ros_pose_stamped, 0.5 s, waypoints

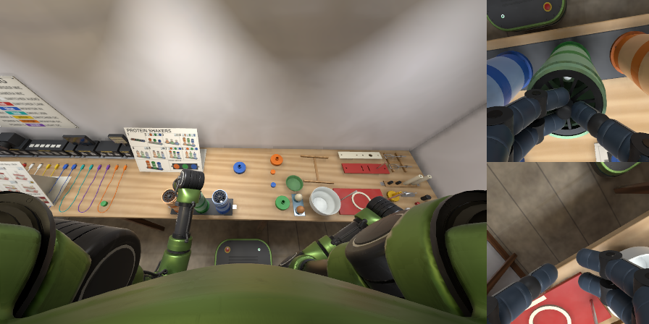R 193 -519 210, 1 0 -100, 48 88 1, 16, tips 0 -17 145, 12 16 147, -12 16 147. L 359 245 205, 0 -4 -100, 26 96 -4, 2, tips 0 11 144, 12 -7 146, -12 -9 146. Base. Camera 99 -1 968, 51 0 -86, 0 -100 0
right_pose: {position: {x: 0.1929, y: -0.5192, z: 0.2097}, orientation: {x: 0.248, y: 0.969, z: 0.003, w: 0.002}}
right_gripper: {position: 0.0162}
right_thumb: {thumb_x: 0.0000, thumb_y: -0.0174, thumb_z: 0.1452}
right_index: {index_x: 0.0115, index_y: 0.0159, index_z: 0.1468}
right_middle: {middle_x: -0.0115, middle_y: 0.0159, middle_z: 0.1466}
left_pose: {position: {x: 0.3586, y: 0.2448, z: 0.2048}, orientation: {x: 0.134, y: 0.991, z: -0.019, w: 0.005}}
left_gripper: {position: 0.0016}
left_thumb: {thumb_x: 0.0000, thumb_y: 0.0107, thumb_z: 0.1442}
left_index: {index_x: 0.0115, index_y: -0.0074, index_z: 0.1461}
left_middle: {middle_x: -0.0115, middle_y: -0.0086, middle_z: 0.1463}
base: {forward: 0.0000, left: 0.0000, turn_left: 0.000}

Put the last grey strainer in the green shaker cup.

right_pose: {position: {x: 0.1927, y: -0.5192, z: 0.2097}, orientation: {x: 0.247, y: 0.969, z: 0.002, w: 0.002}}
right_thumb: {thumb_x: 0.0000, thumb_y: -0.0179, thumb_z: 0.1459}
right_index: {index_x: 0.0115, index_y: 0.0162, index_z: 0.1468}
right_middle: {middle_x: -0.0115, middle_y: 0.0163, middle_z: 0.1465}
left_pose: {position: {x: 0.3583, y: 0.2444, z: 0.1951}, orientation: {x: 0.133, y: 0.991, z: -0.019, w: 0.006}}
left_gripper: {position: 0.0034}
left_thumb: {thumb_x: 0.0000, thumb_y: 0.0124, thumb_z: 0.1443}
left_index: {index_x: 0.0115, index_y: -0.0089, index_z: 0.1460}
left_middle: {middle_x: -0.0115, middle_y: -0.0102, middle_z: 0.1462}
